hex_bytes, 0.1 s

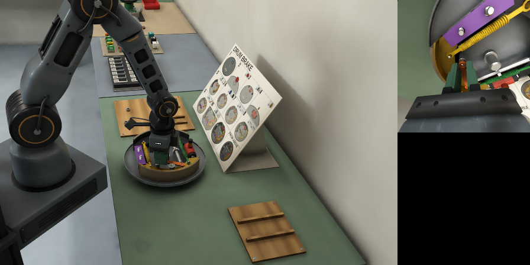R -62 735 942, 1 100 0, 13 0 99, 15. Base. Camera 807, 4 56 83, 100 -7 0

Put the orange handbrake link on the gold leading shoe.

80180082F800800800EB4800800800
